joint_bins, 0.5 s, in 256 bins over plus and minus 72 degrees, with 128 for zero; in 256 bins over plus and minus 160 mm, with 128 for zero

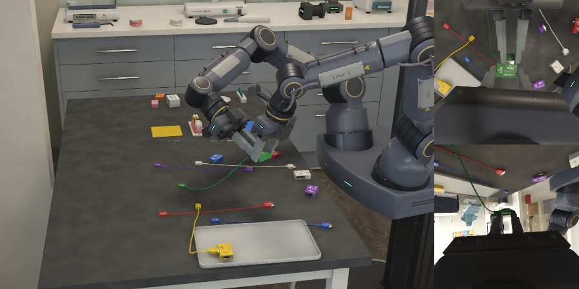R joints -5 61 26 57 18 80 80, 510 108 964, -44 74 -51, -86 -51 0, 18. L joints 5 23 18 94 -14 56 -49, 501 142 965, 16 -29 -94, -91 -42 -3, 45. Torso joints 438. Camera 1091 1427 1616, -31 -86 -41, -94 34 1

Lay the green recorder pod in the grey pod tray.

132 121 129 143 132 114 126 0 129 130 128 126 130 130 128 80 128
